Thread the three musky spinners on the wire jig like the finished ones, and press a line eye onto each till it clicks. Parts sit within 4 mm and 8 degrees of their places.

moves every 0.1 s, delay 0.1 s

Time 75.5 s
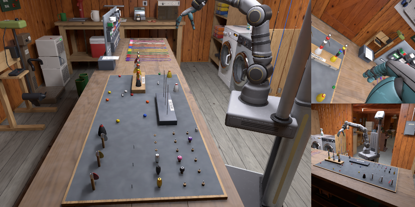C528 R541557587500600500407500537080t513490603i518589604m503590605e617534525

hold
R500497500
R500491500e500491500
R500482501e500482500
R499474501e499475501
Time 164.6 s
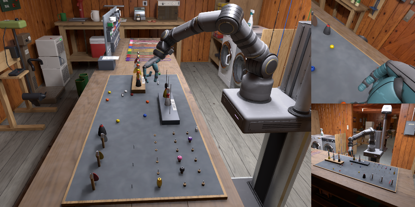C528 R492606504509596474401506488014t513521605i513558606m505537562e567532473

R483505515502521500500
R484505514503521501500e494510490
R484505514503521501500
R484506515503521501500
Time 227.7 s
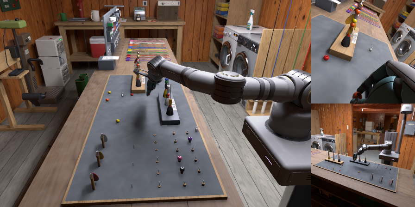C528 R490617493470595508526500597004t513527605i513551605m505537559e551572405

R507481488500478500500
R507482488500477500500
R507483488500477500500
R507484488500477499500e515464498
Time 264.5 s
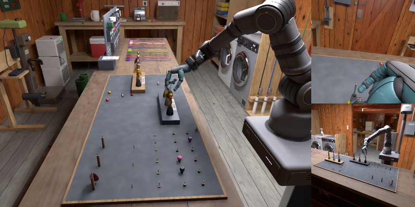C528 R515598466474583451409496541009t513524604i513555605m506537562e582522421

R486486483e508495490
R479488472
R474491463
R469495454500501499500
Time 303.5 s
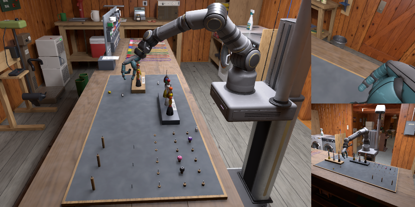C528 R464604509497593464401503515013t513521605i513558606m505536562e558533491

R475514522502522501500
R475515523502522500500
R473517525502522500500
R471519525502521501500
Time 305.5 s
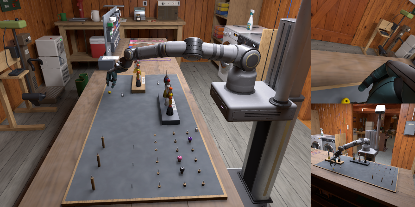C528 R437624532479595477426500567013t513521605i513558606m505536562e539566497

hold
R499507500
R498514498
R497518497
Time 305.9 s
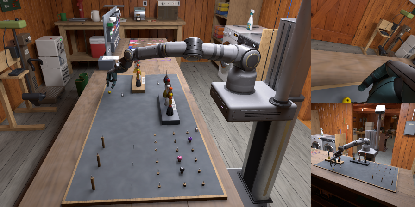C528 R437626532480595477426500567013t513521605i513558606m505536562e539566497

R497516497
R498513498
R498510498t500504500i500496500
R499506499t499506500i500493500
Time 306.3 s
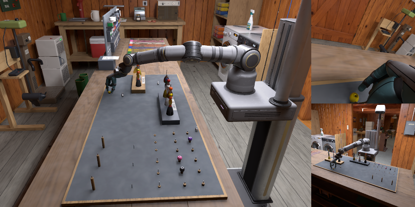C528 R436631531480595477426500567013t513521605i513558606m505536562e538570498

R499503500
R500501500t500505500i501493500
Rt500505500i501493500
Rt500502499i500496499
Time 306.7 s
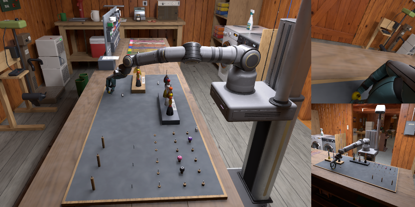C528 R436633530479595477426500567005t512526605i513551606m505536562e538571498

Rt500503499i500496498m500500499
Rm500500498
hold
R501496500m500500498
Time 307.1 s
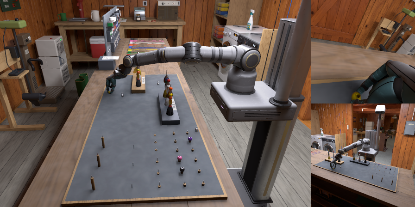C528 R436633530480595477426500567004t512526605i513550605m505536561e538571498

R502490499e502496493
R507482495500499500500
R513476492500497500500
R520470488500493500500
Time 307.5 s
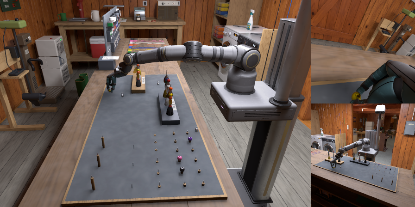C528 R437630530480595477425500567005t512526605i513550605m505536560e538569496

R527467485500488500500
R531467484500484500500
R533469485500481500500
R532472487500479500500
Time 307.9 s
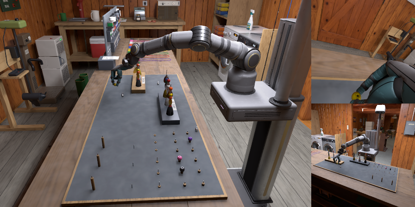C528 R447617524483595474416500554005t512526605i513550605m505536560e544554490

R531475490500478499500
R530478492500478499500
R529480494500479499500e516476509
R527481495500479500500e515480509
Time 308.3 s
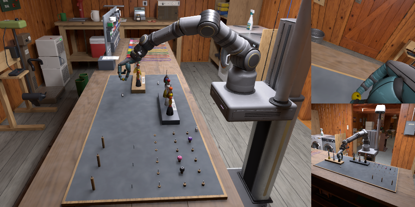C528 R458608520490595471405499530005t512526605i513550605m505536560e552539492

R526482495500479500500e513483509
R526484495500478499500
R525485495500478499500
R525485495499479499500
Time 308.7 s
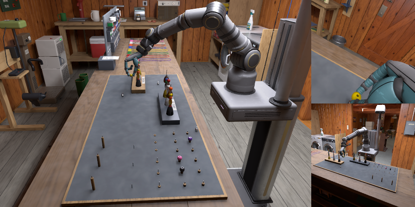C528 R468602517499595470400499503005t512526605i513550605m505536560e557532495

R525485496499479500500t501504499i500498500
R526486495500479499500
R525487495500479500500
R526487495500479499500
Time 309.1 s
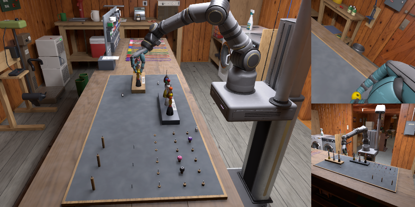C528 R478597515507595470403500477004t513527605i513551606m505536560e561527499

R527487495500479499500
R528487495500479499500
R530488494500479500500
R532488494499479500500
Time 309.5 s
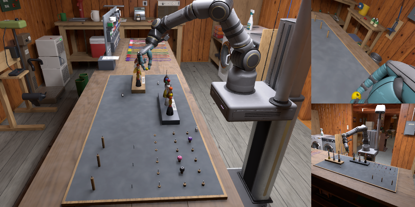C528 R488592513515595473412500452004t513527605i513551606m505536559e565524501

R534488493499479499500e512492501
R535490493500480499500i501496498
R535492492500482499500
R533495492500488500500
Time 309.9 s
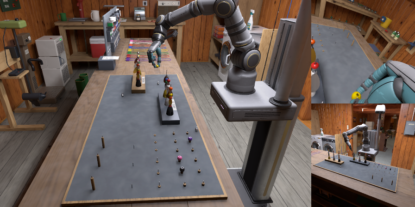C528 R499589511520595477426500433004t513527605i513551606m505536559e570521502

R529499494500494500500
R520503496
R511506498500499499500
hold
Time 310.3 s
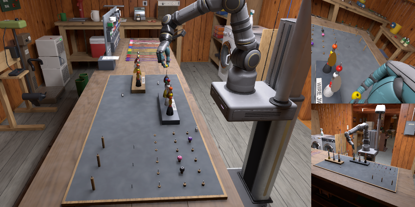C528 R511588509522595480433500426004t513526605i513550605m505536559e578517504

hold
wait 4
R499500501
hold
hold
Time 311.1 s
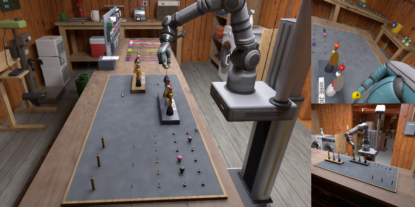C528 R511589508523595480434500425004t513526605i513550605m505536559e578517504

hold
R499502500
R499504500
R499505500
R499505501
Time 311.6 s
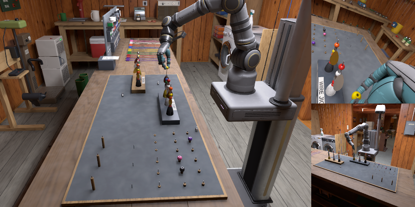C528 R511590508523595480434500425004t513526605i513550605m505536559e578517504

R499506501
R499508500
R500511500
R500513500t501503499i500498500
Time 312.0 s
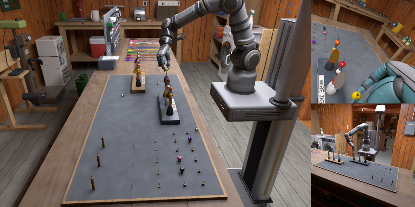C528 R511593508523595480434500425004t513526605i513550605m505536559e577518503

R500513501t500501500i500499500
R500510501t500499500i500501500
R499507500t500498500
R499504500t500498500i500502500
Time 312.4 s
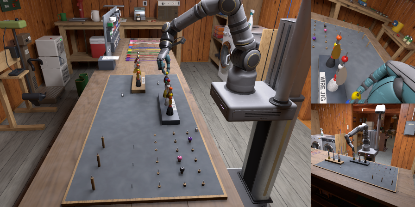C528 R511597509523595480434500425006t513525605i513551605m505536559e574519503

Rt500497500i500503500
Rt500496500i500505500
Rm500500502
Ri499504500
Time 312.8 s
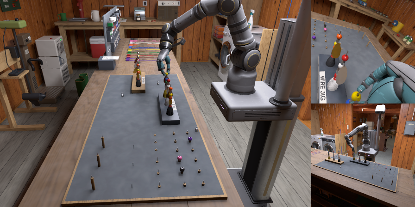C528 R511598508523595480434500425011t513522605i513555605m505536560e574519503

hold
R500499501m500500501
R499493502m500500501
R496487503
R491485505
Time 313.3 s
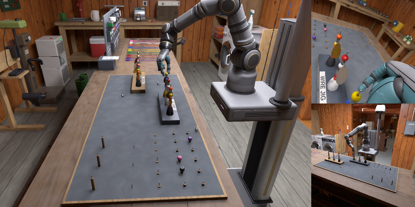C528 R511597509523595480434500425013t513521605i513558605m505536562e574519503

R487488506500501500500t500504500i500497500
R484495506499506500500t500504499i500497499
R484500506499511500500m500500498
R483504506498516500500t500501500i500499500m500500501
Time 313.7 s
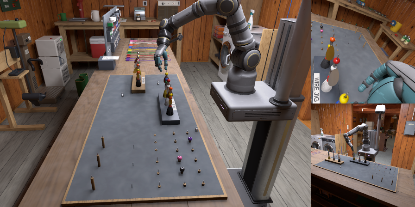C528 R507593510523595480433500426012t513522605i513557605m505536562e573520503

R483506506498520501500t500501500i500498500m500500499e498502496
R483507506498522501500t500501500m500500499
R483507505499522501500t500500501i500499500m500500501
R484507505499522501500t500502500i500499500m500500501
